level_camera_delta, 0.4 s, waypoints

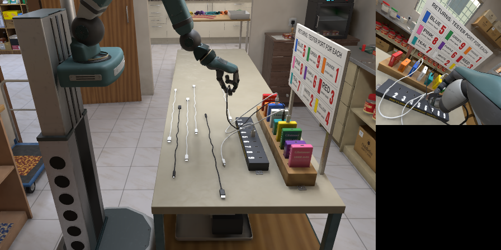R 153 414 1108, 17 98 6, 96 -15 -24, 3, tips 16 34 124, 16 60 125, 6 45 63. Base. Camera 639, -1 45 89, 100 1 0

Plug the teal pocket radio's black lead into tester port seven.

R550510420487499509497t502514496i502488496m500500500 B500500500
